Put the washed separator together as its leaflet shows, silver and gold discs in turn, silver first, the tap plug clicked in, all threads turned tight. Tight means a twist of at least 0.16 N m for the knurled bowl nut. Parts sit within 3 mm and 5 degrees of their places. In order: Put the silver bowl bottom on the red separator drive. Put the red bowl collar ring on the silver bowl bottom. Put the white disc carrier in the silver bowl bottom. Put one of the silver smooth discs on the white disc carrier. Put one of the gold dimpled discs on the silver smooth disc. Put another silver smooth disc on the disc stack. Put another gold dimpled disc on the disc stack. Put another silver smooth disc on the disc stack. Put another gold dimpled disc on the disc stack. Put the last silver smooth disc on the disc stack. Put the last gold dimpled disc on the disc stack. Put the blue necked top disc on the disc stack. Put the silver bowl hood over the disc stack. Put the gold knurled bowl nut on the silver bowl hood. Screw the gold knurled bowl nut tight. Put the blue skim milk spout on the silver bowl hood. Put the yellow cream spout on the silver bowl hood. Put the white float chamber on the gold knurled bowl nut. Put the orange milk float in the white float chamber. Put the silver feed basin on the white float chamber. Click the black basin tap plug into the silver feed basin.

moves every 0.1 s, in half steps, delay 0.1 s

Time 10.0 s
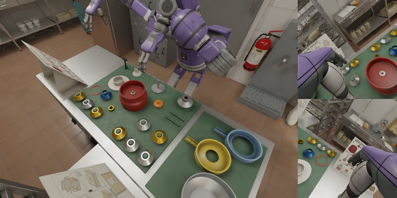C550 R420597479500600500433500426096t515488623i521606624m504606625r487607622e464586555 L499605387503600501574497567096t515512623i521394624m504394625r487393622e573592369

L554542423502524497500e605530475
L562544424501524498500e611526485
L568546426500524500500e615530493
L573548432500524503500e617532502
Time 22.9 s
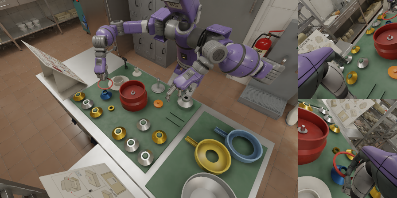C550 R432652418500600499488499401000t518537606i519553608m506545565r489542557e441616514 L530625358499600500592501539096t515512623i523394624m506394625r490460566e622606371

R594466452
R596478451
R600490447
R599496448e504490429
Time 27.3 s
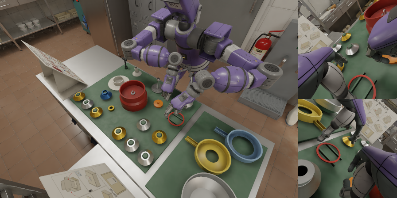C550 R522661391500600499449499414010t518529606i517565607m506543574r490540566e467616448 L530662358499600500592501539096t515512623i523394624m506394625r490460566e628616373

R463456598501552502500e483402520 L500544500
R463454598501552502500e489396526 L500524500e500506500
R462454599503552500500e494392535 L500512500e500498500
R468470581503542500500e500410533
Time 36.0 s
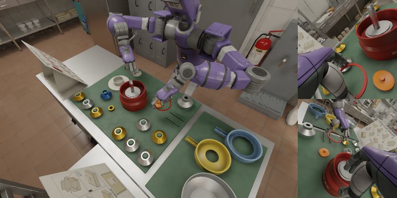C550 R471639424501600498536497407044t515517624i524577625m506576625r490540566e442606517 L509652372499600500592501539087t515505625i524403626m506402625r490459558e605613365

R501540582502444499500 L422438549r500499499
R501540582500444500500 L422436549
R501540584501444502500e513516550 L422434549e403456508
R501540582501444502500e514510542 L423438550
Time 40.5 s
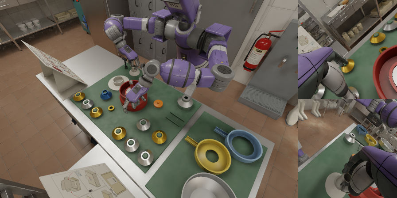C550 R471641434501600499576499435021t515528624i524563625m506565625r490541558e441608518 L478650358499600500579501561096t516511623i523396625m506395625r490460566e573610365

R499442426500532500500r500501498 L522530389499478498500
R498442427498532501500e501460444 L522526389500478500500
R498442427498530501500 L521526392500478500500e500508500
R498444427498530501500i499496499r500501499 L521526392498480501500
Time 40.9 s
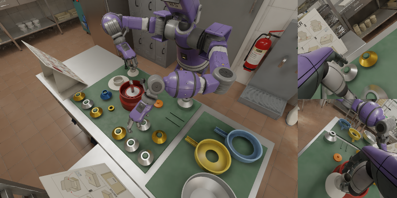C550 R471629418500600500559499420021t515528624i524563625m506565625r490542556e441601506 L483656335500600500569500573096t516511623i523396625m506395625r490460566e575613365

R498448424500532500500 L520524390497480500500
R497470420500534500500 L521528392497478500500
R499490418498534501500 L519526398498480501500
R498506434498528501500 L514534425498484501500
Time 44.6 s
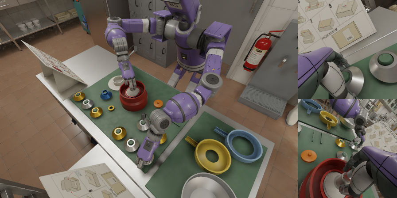C550 R470643395498600494530494405041t515519624i524575626m506575625r490542559e443602492 L489676306499600499554501584073t515501625i524412626m506414626r490460564e565623368

R420506470502544499500t500481500i500517500m500518500r500499505e503492488 L500496500m500502499
R400528460503554498500t500486500i500514500m500514500r500499504e505502476 L500474500
R396534458502556499500e506504468 L499454506
R397540460502554499500r500500501e506510465 L496446528502504499500t500498500i500501500m500503500
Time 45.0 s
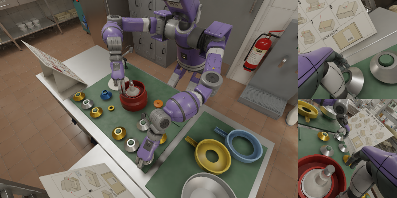C550 R453644389498600496499496400083t515498624i524596626m506595625r490540565e444601488 L489672306499600499554501584072t515501625i524413626m506414625r490460563e566620367

R400540460502554499500r500500501e509510456 L489442556500510500500
R401550462502554499500e513518448 L484452582500516500500
R400552460500554500500e517524440 L482454596500520500500t500497501
R401550462500554500500e524524432 L480452603502520499500
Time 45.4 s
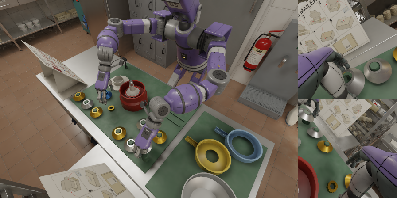C550 R433653380499600499462498408086t515496624i524597626m506597625r490540566e446605477 L486662319499600499560502580072t515501624i524414626m506415625r490460563e573615365

R405552464500552500500e532528426 L479452608502522499500
R428554471500540500500e531532434 L479452608502522499500
R457548482498522501500e522526459 L479454606502522499500
R481532492498510501500e511516482 L479454606502520499500
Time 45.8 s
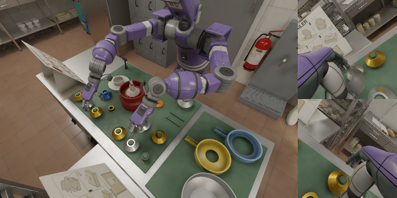C550 R416664374500600499435500424086t515496624i524597626m506597625r490540566e452610465 L482652340499600499572501570072t515501625i524414626m506414625r490460563e575610365

Re504508495 L479452606500520500500
L479452608500522500500
L479454606502522499500
L479454606502520499500
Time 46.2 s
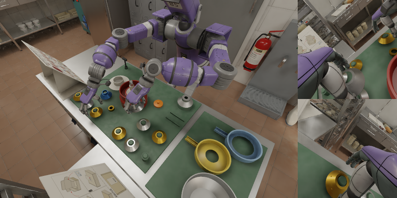C550 R415666373499600499433499426086t515496624i524597626m506597625r490540566e453611464 L477642362499600498581502558072t515501625i524414626m506414625r490460563e571605366

L479454606503520500500
L479464608500522500500
L479478606500522500500
L482496586502516499500
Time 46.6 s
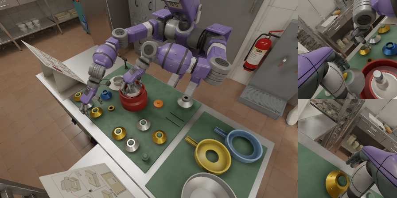C550 R415666373499600499433499426086t515496624i524597626m506597625r490540566e453611464 L473634385499600498589502545072t515501625i524414626m506414625r490460563e563601369

L487508562503512500500e474496512
R500500500 L494510535
hold
hold
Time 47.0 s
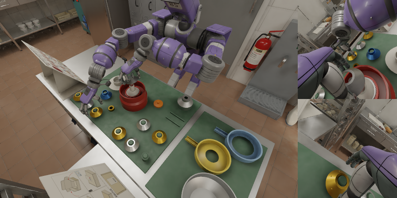C550 R415666373499600499433499426086t515496624i524597626m506597625r490540566e453611464 L471634396499600499592501539072t515501625i524414626m506414625r490460563e560600371

hold
hold
hold
R500518500 L500502497504500505500
R502534499 L499502496509500508500
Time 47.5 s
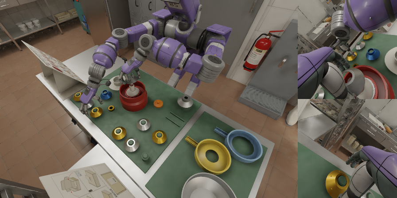C550 R415667373499600499433498426086t515496624i524597626m506597625r490540566e453612464 L470635396498600500592502539072t515501625i524414626m506414625r490460563e561601371

R502538499 L499502496512500513500
R500528497 L499502496512500513500
R500524500 L499504496512500513500
R500520500 L499506496511500512500
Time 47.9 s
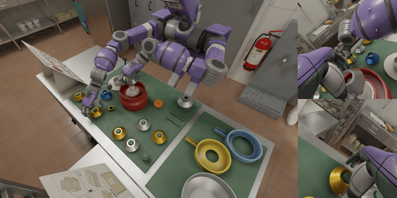C550 R415674373499600499433499426086t515496624i524597626m506597625r490540566e453616463 L470635395489599509592507539072t515501625i524414626m506414625r490460563e565605368

R500510500 L500522497509500508500t499498500
L502538499506500505500
L500552500
L500554500
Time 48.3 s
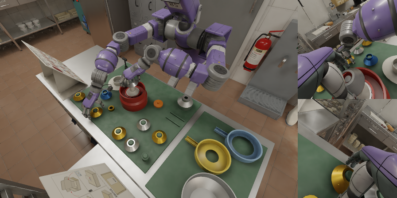C550 R415675373499600499433499426086t515496624i524597626m506597625r490540566e453616463 L470642395484598514591509540072t514501625i524414626m506414625r490460563e568611367

L500544500e506518498
L500528500
L500520500
L500522500
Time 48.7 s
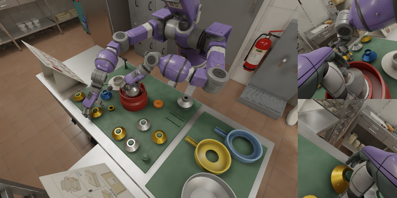C550 R415675373499600499433499426086t515496624i524597626m506597625r490540566e453616463 L470649395484598514591509540072t514501625i524414626m506414625r490460563e568615367

L500526500
L500526500
L500518500
hold
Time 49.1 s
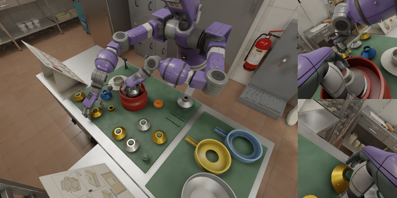C550 R415675373499600499433499426086t515496624i524597626m506597625r490540566e453616463 L470654395484598514591509540072t514501625i524414626m506414625r490460563e569617367

hold
L500500500
Rt500503500i500498500m500497500 Lt500498500m500502500
Rt500505500i500496500m500494500 L500502500t500499500m500501500
Rt500505500 Lt500501500i500499500m500499500
Rt500505500i500497500m500495500 L500502500t500502500i500498500m500499500
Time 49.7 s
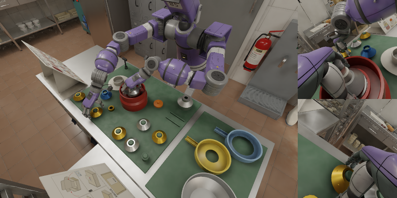C550 R415675373499600499433499426077t515501624i524594626m506592625r490540566e453616463 L470654395484598514591509540073t514502625i524414626m506414625r490460563e569618367

Rt500504500i500497500 Lt500502500i500497500m500498500
Ri500497500 Lt500503500i500497500m500497500
Rt500501500i500501500m500499500 L500496500t500504500i500496500m500495500
Rt500503500i500501500m500498500r500500499 L500476500t500505500
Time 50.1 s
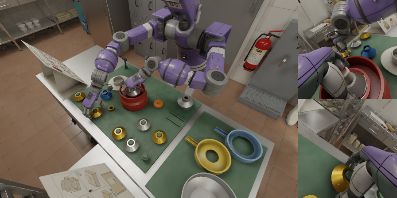C550 R415675373499600499433499426073t515503624i524591626m506591625r490540566e453616463 L470654395484598514591509540080t514505625i524410626m506410625r490460563e569618367

Rr500500498 L499456496m500498500
Rr500500497 L500452473497494500500t501500500i500495500m500495500r500500502
R500496500i500499500m500497500 L500464443496488495500t500498500i500495500m500494500
R500476500 L500480417496482495500t500497500i500496500r500500503e510478497
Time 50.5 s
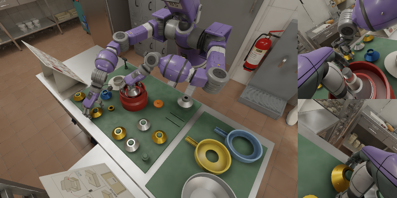C550 R415675373499600499433499426073t515504624i524592626m506591625r490540563e453616463 L470646389485598512590509543087t515507624i524404626m506405625r490460564e569613367

R503452500 L500492400495480494500t500497500e510482497
R519438508500496500500 L502506396495478494500e510492497
R540438517500490500500 L500516397495478494500
R562436526500486500500e476448548 L500526400495480494500
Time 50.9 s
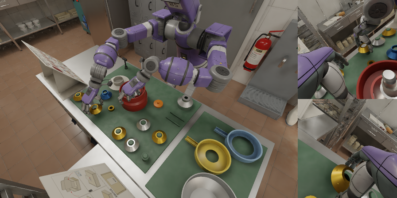C550 R419664375499600499435498424073t515503624i524592626m506591625r490540563e451610468 L470646368488599507583506556086t515504624i524403626m506403625r490460566e570611366

R578432531502482499500e479448556 L498534401494480492500
R582432533502482499500e483456550 L500536403494480492500
R585430534502480499500 L500536403495478494500
R585432534502480499500 L500538400495478494500
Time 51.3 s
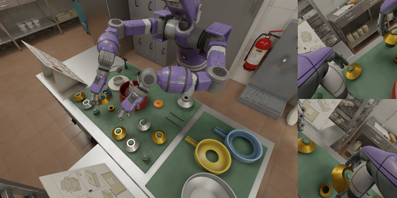C550 R435650381499600498445498416073t515503624i524592626m506591625r490540563e447600478 L471653348493600503574503567086t515504625i524403626m506403625r490460566e568613367

R588432534502480499500e496462535 L500538400497480492500
R585432534502482499500e501456532 L500536403497480492500
R588434534502480499500 L499536408495480494500
R592450536502478499500 L500538433495486496500
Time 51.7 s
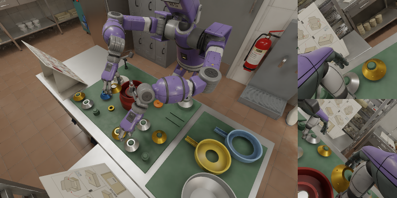C550 R453636389499600498457498410073t515503624i524592626m506591625r490540563e446592485 L471661327498600501563500577086t515504625i524403626m506403625r490460566e559616370

R595472536502478499500 L498540461496492498500
R581496532500482497500 L500528483
R557510522500488497500
R531512512
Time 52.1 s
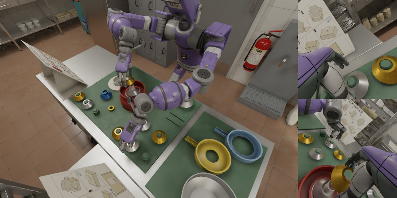C550 R469634395499600498469498405073t515503624i524592626m506591625r490540563e446591488 L471667322500600499561501579086t515504625i524403626m506403625r490460566e556618372

R512504503e501494502
R503500500502498499500
R500500500
hold
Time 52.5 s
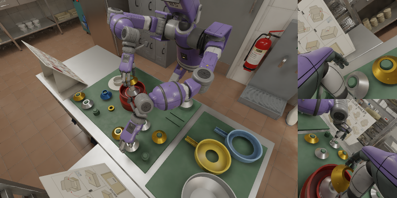C550 R471634396500600499470499404073t515503624i524592626m506591625r490540563e446590488 L471667322499600499561501579086t515504625i524403626m506403625r490460566e556618372

hold
hold
R498522501497500500500 L500516500
R498544501496500498500 L500532500
R498558501 L500538500
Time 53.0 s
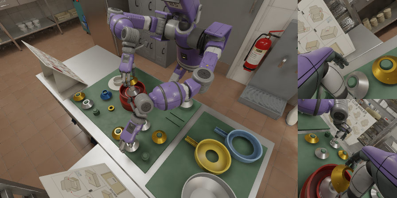C550 R471637396500600498470498404073t515503624i524592626m506591625r490540563e445593489 L471669322499600499561501579086t515504625i524403626m506403625r490460566e556620372

R498554501 L499530498
R501542502 L500524500
R501530502 L500520500
R500524500e498504501 L500510500
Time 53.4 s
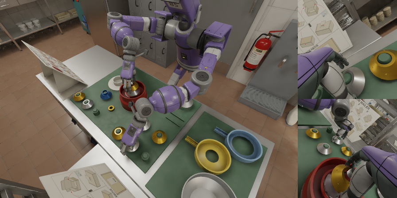C550 R470647396501600498470498404073t515503624i524592626m506591625r490540563e444597489 L471675322499600499561501579086t515504625i524403626m506403625r490460566e555623372

R500528500
R500530500
R500532500
R500522500
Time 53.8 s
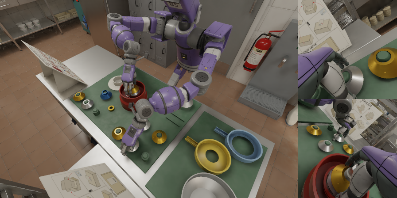C550 R470653396501600498470498405073t515503624i524592626m506591625r490540563e444600488 L471676322499600499561501579086t515504625i524403626m506403625r490460566e555623372

Rt499503500
hold
hold
R500504500t500502500m500499500 Lt500496500i500504500m500505500
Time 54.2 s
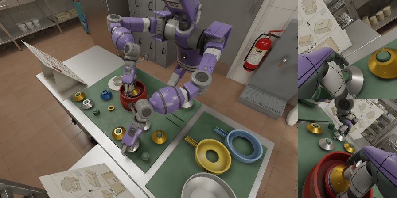C550 R470655396501600497470497405073t515503624i524592626m506590625r490540563e444600488 L471676322499600499561501579086t515504625i524403626m506403625r490460566e555623372

R500506500t501500500m500499500
Rt500499500i500501500m500501500 Lt500496500i500504500m500505500
Rt500498500i500502500m500502500 Lt500496500i500504500m500504500
Rt500497500i500503500m500503500 Lt500496500i500504500
